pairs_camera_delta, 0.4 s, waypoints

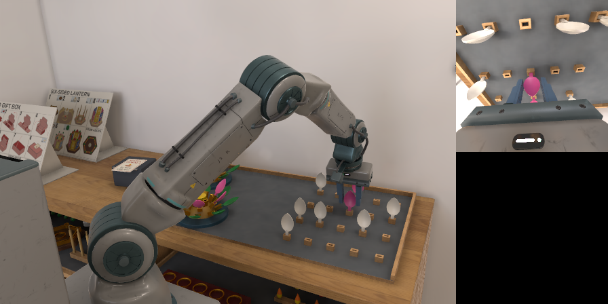R 339 132 1111, 19 82 55, -87 -12 47, 35. Base. Camera 568, -5 -94 -33

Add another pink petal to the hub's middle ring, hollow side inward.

position x=+0 y=+1 z=+1 | base forward=+0 left=+0 turn_left=+0.0
